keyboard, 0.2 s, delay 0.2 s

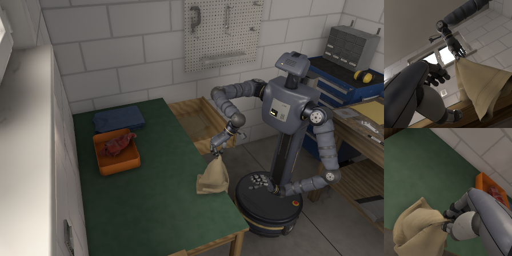R 145 960 1112, 0 100 0, -95 0 -30, 0, tips 13 39 124, 22 51 126, 1 49 127, -12 47 121, -28 49 109. L 360 1196 1138, -98 3 -18, 3 100 1, 66, tips 15 -7 125, 21 -87 125, 4 -88 125, -13 -88 121, -28 -90 109. Base. Camera 1333, 0 58 82, 100 -1 0

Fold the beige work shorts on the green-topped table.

R> a16 f12 s10 q1
